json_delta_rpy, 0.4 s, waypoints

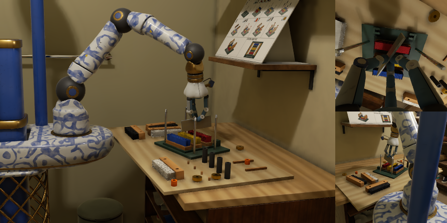R 523 -175 129, 13 12 -98, 0 -99 -12, 1, tips 0 -15 145, 5 2 146, -6 2 146. Base. Camera 25 -1562 445, 26 95 -20, 97 -26 3

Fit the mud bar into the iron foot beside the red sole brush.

{"arm": {"position": {"x": 34.9, "y": 14.4, "z": 0.0}, "rotation": {"roll": -1.9, "pitch": 11.1, "yaw": -46.0}, "grip": 0.04, "thumb": {"thumb_x": 0.0, "thumb_y": 8.1, "thumb_z": -5.0}, "index": {"index_x": -16.9, "index_y": -9.0, "index_z": -12.0}, "middle": {"middle_x": 15.3, "middle_y": -7.0, "middle_z": -11.0}}}
